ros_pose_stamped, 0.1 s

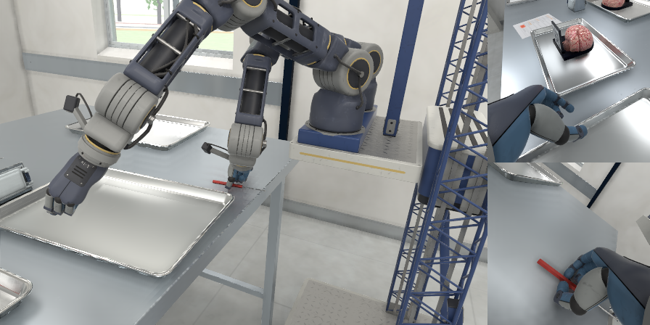R 428 315 -1, 31 4 -95, 12 -99 0, 3, tips 14 26 91, 16 47 92, 5 37 63, -8 34 56. L 542 737 124, 58 -27 -77, 6 -93 37, 16, tips 13 -19 105, 13 -60 105, 5 -37 62, -9 -34 56. Camera 38 1111 436, 37 -84 -38, -91 -42 4
right_pose: {position: {x: 0.4282, y: 0.3154, z: -0.0007}, orientation: {x: -0.986, y: -0.059, z: -0.156, w: 0.010}}
right_gripper: {position: 0.0030}
right_thumb: {thumb_x: 0.0143, thumb_y: 0.0261, thumb_z: 0.0907}
right_index: {index_x: 0.0156, index_y: 0.0469, index_z: 0.0918}
right_middle: {middle_x: 0.0054, middle_y: 0.0367, middle_z: 0.0625}
right_ring: {ring_x: -0.0084, ring_y: 0.0338, ring_z: 0.0559}
left_pose: {position: {x: 0.5423, y: 0.7375, z: 0.1244}, orientation: {x: 0.936, y: 0.083, z: 0.297, w: 0.169}}
left_gripper: {position: 0.0165}
left_thumb: {thumb_x: 0.0126, thumb_y: -0.0193, thumb_z: 0.1048}
left_index: {index_x: 0.0130, index_y: -0.0600, index_z: 0.1053}
left_middle: {middle_x: 0.0055, middle_y: -0.0368, middle_z: 0.0620}
left_ring: {ring_x: -0.0086, ring_y: -0.0336, ring_z: 0.0558}

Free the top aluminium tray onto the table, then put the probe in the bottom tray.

right_pose: {position: {x: 0.4282, y: 0.3153, z: -0.0007}, orientation: {x: -0.986, y: -0.060, z: -0.155, w: 0.010}}
right_thumb: {thumb_x: 0.0143, thumb_y: 0.0254, thumb_z: 0.0902}
right_index: {index_x: 0.0163, index_y: 0.0433, index_z: 0.0918}
right_middle: {middle_x: 0.0054, middle_y: 0.0367, middle_z: 0.0627}
right_ring: {ring_x: -0.0084, ring_y: 0.0338, ring_z: 0.0560}
left_gripper: {position: 0.0168}
left_thumb: {thumb_x: 0.0125, thumb_y: -0.0192, thumb_z: 0.1048}
left_index: {index_x: 0.0126, index_y: -0.0594, index_z: 0.1055}
left_middle: {middle_x: 0.0055, middle_y: -0.0369, middle_z: 0.0620}
left_ring: {ring_x: -0.0086, ring_y: -0.0334, ring_z: 0.0560}
